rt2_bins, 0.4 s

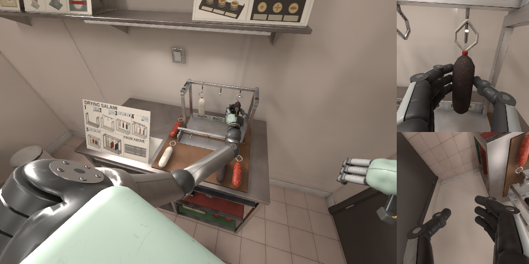R 526 -234 1197, 49 -1 -87, 1 100 -1, 45, tips 0 -32 145, 23 31 146, 0 31 147, -23 31 146. L 841 236 1039, 95 31 -3, 31 -95 -3, 35, tips 0 27 144, 23 -25 146, 0 -26 147, -23 -25 147. Base. Camera 124 42 1588, 58 38 -72, 54 -84 0

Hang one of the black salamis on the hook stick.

0 128 128 128 128 128 128 162 128 128 128 128 128 128 128 128 128 128 128 128 140 132 115 129 122 129 213 128 128 128 128 128 128 128 128 128 128 129 127 128 128 128
